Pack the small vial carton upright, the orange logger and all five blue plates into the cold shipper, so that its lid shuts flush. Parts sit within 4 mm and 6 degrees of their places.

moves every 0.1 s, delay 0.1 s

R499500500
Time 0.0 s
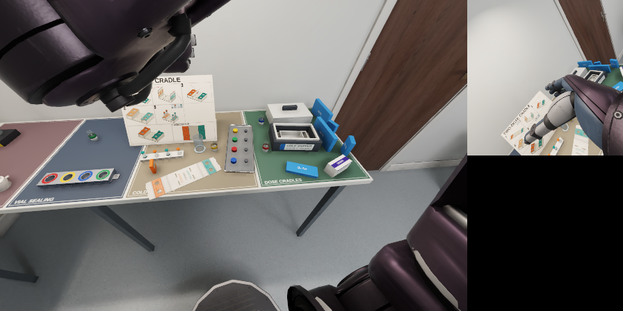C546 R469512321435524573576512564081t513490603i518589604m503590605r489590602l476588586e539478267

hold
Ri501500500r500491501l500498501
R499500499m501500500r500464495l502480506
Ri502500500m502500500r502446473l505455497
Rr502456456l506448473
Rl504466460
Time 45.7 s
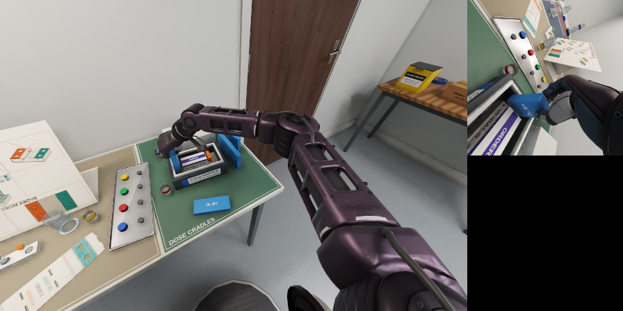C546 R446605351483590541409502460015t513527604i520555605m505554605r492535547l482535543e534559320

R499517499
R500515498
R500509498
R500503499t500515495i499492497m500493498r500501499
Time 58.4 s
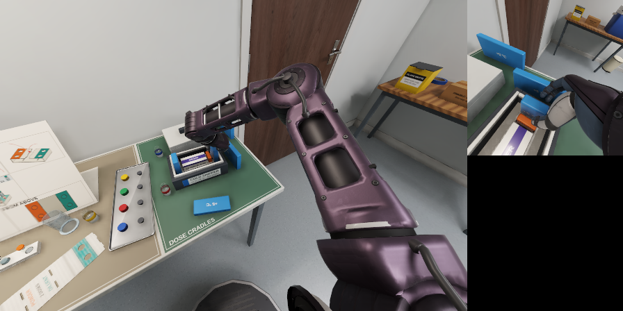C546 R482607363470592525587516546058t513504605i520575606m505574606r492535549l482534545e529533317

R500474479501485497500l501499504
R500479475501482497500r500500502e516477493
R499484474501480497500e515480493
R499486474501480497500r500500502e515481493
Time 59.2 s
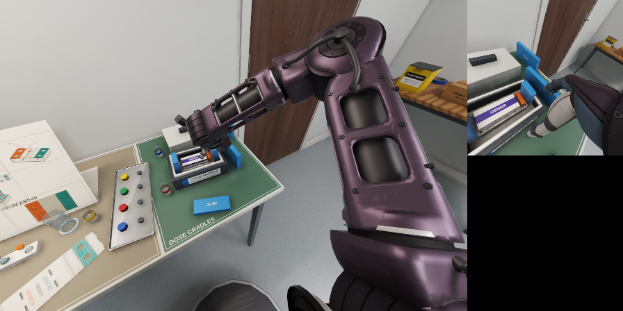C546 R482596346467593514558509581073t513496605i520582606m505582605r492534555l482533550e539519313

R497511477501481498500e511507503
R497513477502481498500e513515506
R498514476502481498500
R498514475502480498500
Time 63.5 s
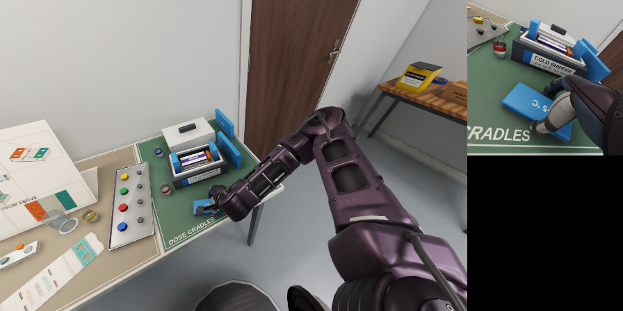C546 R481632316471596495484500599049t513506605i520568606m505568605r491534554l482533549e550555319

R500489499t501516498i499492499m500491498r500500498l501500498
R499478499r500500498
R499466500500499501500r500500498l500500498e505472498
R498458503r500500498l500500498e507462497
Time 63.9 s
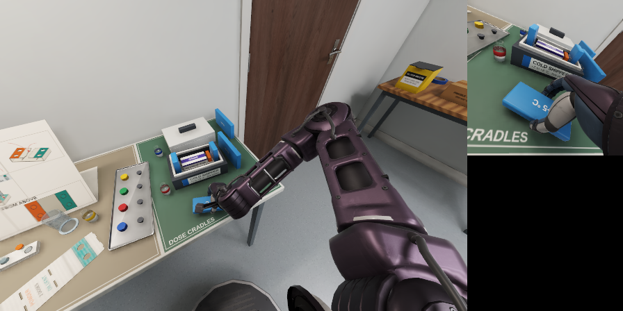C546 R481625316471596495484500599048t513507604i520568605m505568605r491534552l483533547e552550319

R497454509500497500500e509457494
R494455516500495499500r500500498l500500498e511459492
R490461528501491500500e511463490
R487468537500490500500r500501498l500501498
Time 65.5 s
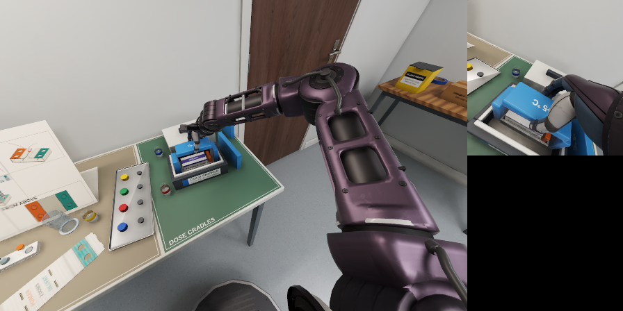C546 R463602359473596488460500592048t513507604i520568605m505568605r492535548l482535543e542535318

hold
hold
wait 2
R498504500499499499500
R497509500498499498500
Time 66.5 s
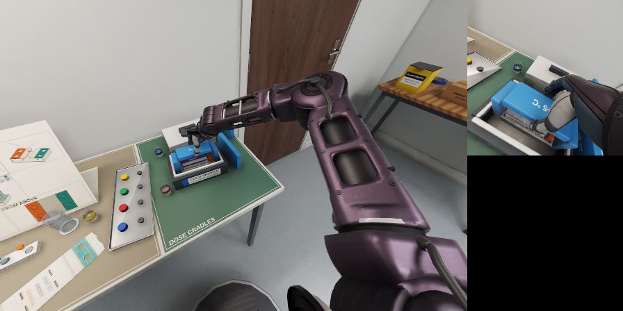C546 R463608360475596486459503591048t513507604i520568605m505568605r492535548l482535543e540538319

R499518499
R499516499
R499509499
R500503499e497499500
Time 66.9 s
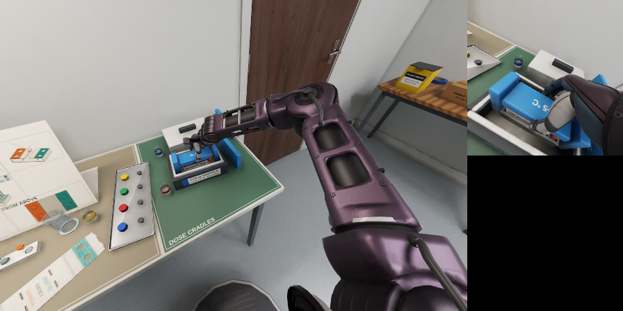C546 R463615359475596486459503591048t513507604i520568605m505568605r492535548l482535543e539543319

Re498498500
hold
hold
hold
Rt500512500i500495500m500494499
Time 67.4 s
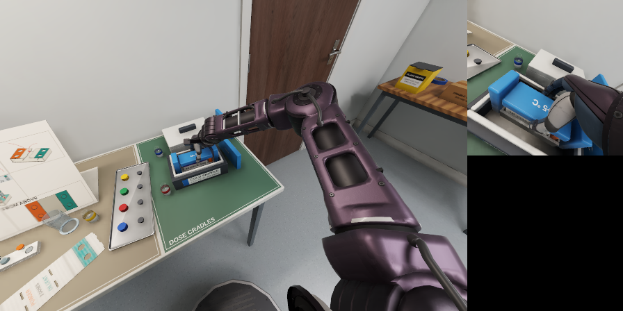C546 R463615360475596486459502591048t513507604i520568605m505567605r492535548l482535543e539543320

R499498498t500504500i500498500m500498500
Rt500499500i500501500m500501500
R499496499t500497500i500503500m500503500
R499488499t500495500i500505500m500505500
R500478499500501500500t500493500i500509500m500510500r500500501l500500502
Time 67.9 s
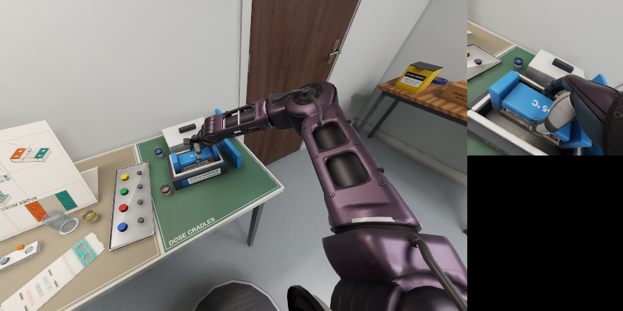C546 R463615360475596486459503591053t513504605i520570605m505570605r492535548l482535543e539543319

R505473501500507500500t500497500i500507500m500507500r500499505l500499502
R510474504500513500500l501498505
R513480505500517501500t500502500r500499503l500499503e506485497
R515486506500520501500r500500502
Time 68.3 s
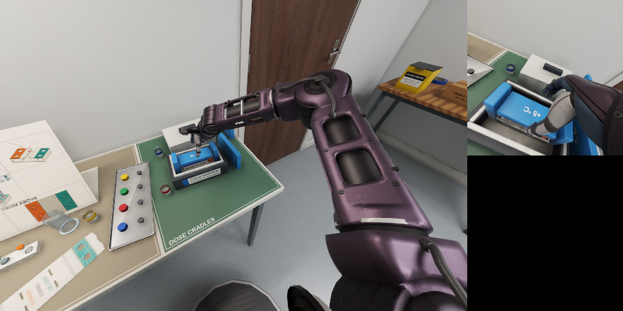C546 R466604361472596490473502596065t513500605i520577605m505577605r492534552l482533547e542536318

R516490506500521501500r500500502l500500501
R516490506501521501500
R516490506501521501500r500500502l501500501
R515490506501521501500l500500501
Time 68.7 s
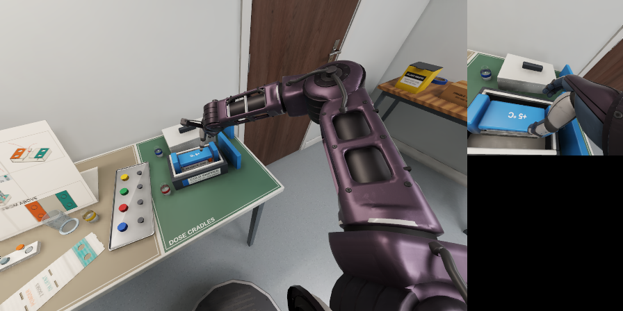C546 R472601364469595498498502600064t513501605i520577605m505577605r492534554l482533548e544533317

R515490506500521501500l500500501e499492498
R515490507500521500500l500500501e497491498
R516490507501521500500l500500501e497492498
R515491506501521500500r500499501e497496499
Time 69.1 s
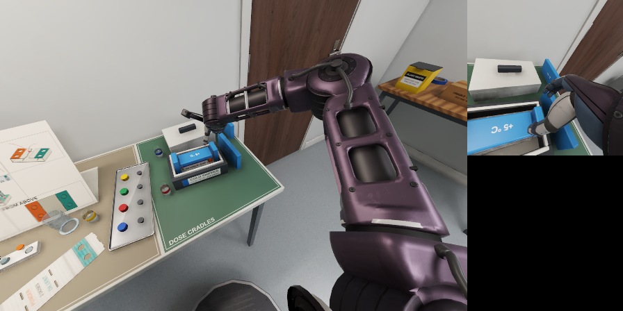C546 R479597368469595508529501596064t513501605i520577605m505577605r492534555l482533549e544530317

R515494506501521501500e496497499
R515498506501521501500l501500501e494499500
R515505506501520500500
R515510506501521500500
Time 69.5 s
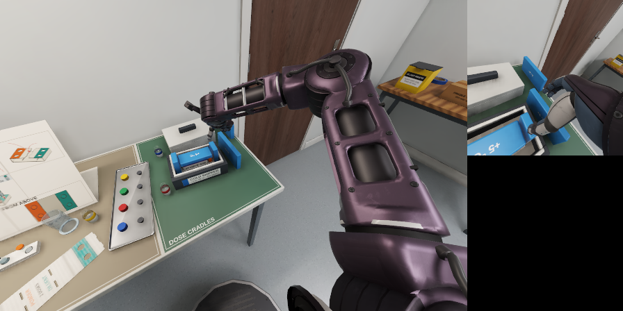C546 R484595370471594517552501585064t513501605i520577605m505577605r492533556l482533550e543529316

R515514507501521500500
R515516506501521500500
R514517506501520500500
R513516505501519500500
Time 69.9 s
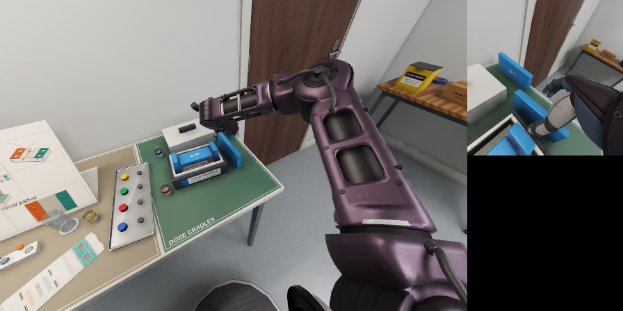C546 R491601374477594525574500567064t513501605i520577605m505577605r492533556l482533550e539533318

R510513504501515500500e490509502
R507508503501511500500
R504504501501506500500
R502502500501503500500
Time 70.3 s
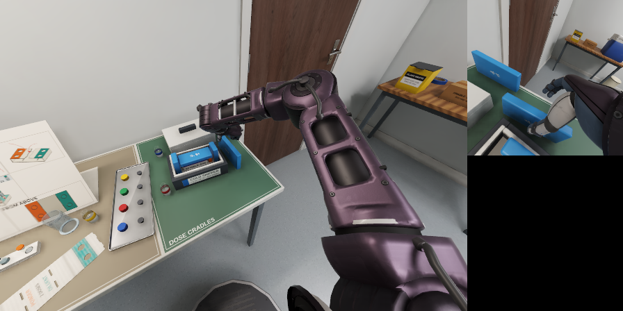C546 R495606376482593530586500551064t513501605i520577605m505577605r492533556l482533550e536538319

hold
hold
hold
R499506499t500506500i500495500m500494500
R499514499t500512500i500489500m500488500
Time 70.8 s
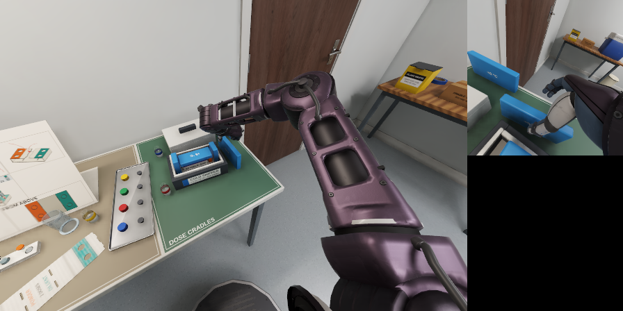C546 R495606376482593531586500551064t513501605i520577605m505577605r492533556l482533550e535538319

R500518499t500512500i500489500m500488500
R500517499t500511500i500489500m500488500
R499514499t500503500i500495500m500495500
R499511498t500502500i500495500m500496500
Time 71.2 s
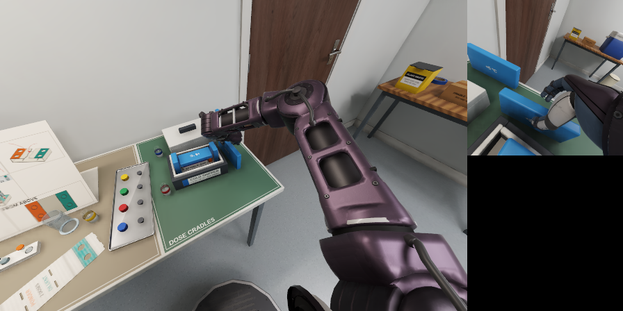C546 R495613376482593531586500551037t513514605i520564606m505563605r492533556l482533550e535542319

R499507499t500503500
R500504499t499500500i500499500
Rt500506499i500496499m500497499r500500499l500500499
Rt500501500i500499500m500499500l500499500
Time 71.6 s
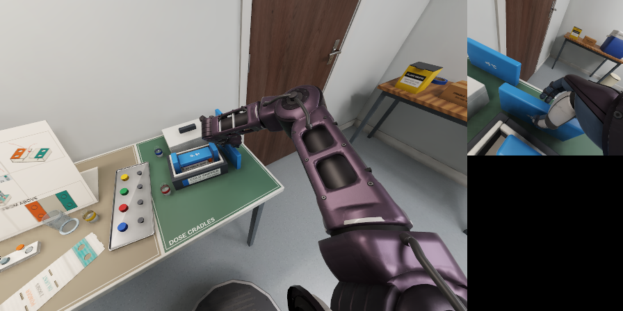C546 R495616376482593531586500551032t513516605i520561605m505560605r492533556l482533550e534545320

Rt500502500m500501500
Rm500501500l500500501
Rm500501500
Rt500505500i500494500m500495500
hold
Rt500505500i500494500m500495500
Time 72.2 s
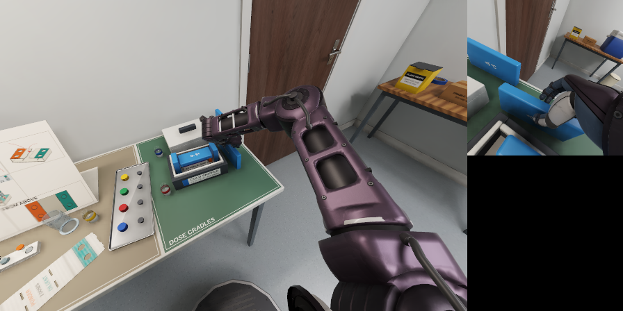C546 R495616376482593531586500551025t513520605i520558606m505558605r492533555l482533550e534545320

Rt500505500i500494500m500495500
Ri500494500m500495500
Rt500499500i500498500m500495500
R499500499t500503499i500497499m500499499
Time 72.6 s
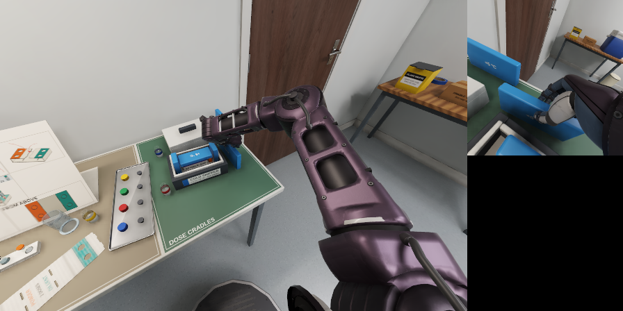C546 R495616376482593531586500551017t513523605i520552606m505553606r492533555l482533550e534545320

Rt501513497i499493498m500496498l500500499
Rt502524492i498489496m500492496r500500498l500500498
Rt503529489i497486495m499489495l501500498
R499493499t503527489i497485494m499488495r500500497l501500498
R500481499t503527489l501500498e503485498
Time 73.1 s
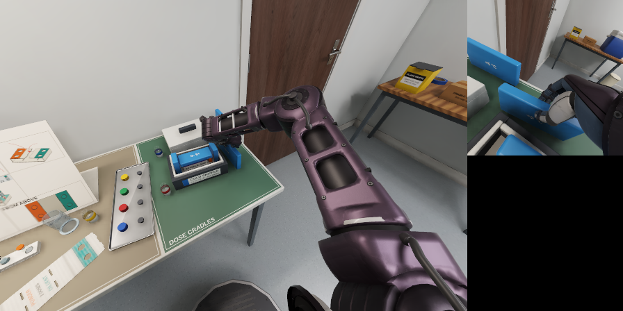C546 R495616376482593531586500551014t513525604i520552606m505552605r492533553l482533549e534545320

R499466498i498484494r500500498
R498454497500498500500r500500498l500500498
R496448495500494500500e507462492
R493447493500490500500m499488494r500500498l500500498e508458489
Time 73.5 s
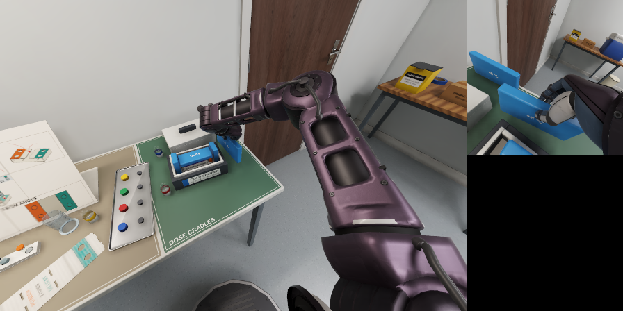C546 R495601375481593530585500553014t512525605i520552606m505552605r492533551l482533546e537534318

R490452489500485500500e511464489
R488461487500482500500e515475491
R487468487500480500500r500501498l500501498e517480491
R486471487500479500500
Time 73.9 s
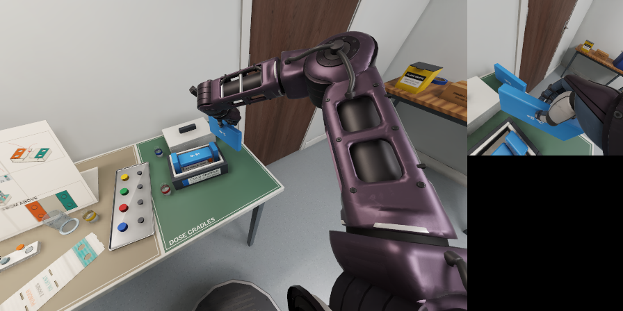C546 R490585371475593525571500571014t512525605i520551606m504552605r492533549l482533545e542522314

R486471486500479500500
R486471486500479500500
R486472486500479500500r499501499l500501499
R486472487500479500500
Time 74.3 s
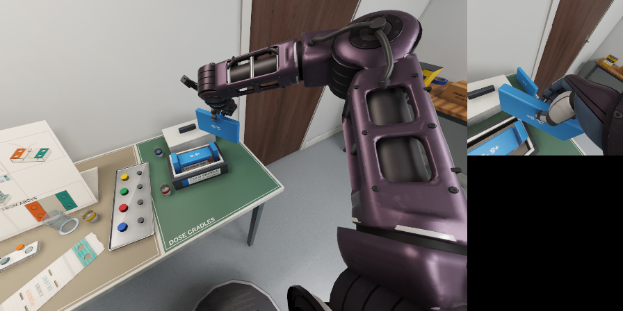C546 R485575367469593518551500586014t512525605i520551606m504552605r492534548l482534543e546518311

R486472487500480500500
R486472487500480500500
R485477486500479500500r500502500
R485485486500479500500
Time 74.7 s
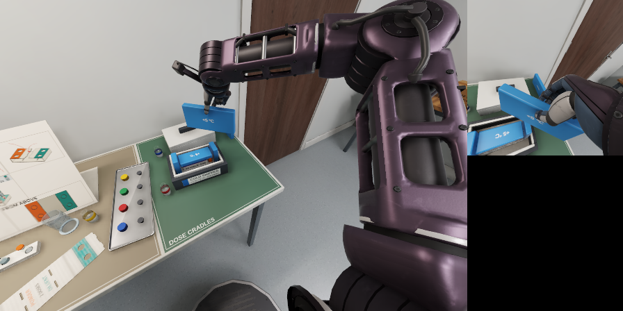C546 R480565362466593509525500597014t512525605i520551606m504552605r491535547l482535543e551515309

R486499486500479500500
R486513487500480501500
R486526487500479501500
R485533487500479500500
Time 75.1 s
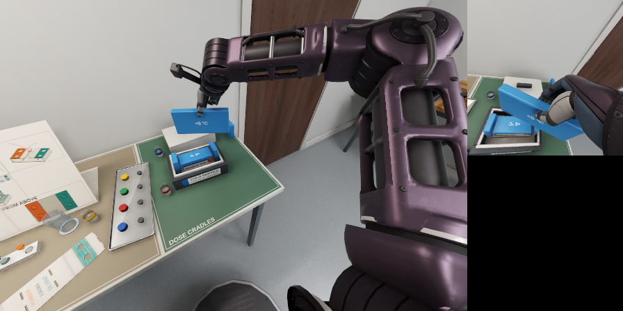C546 R474568356464593498493500600014t512525605i520551606m504552605r491537547l482535542e555519310

R485536487500480500500e500520509
R486536486500480500500e498519508
R488530488500483500500
R491522491500487500500
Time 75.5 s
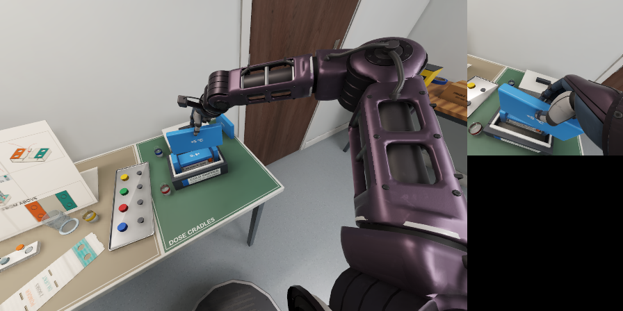C546 R469582351466593488467500594014t512525605i520551606m504552605r491537547l482535542e554526313

R494514494500492500500
R496506496500496500500
hold
R499499498
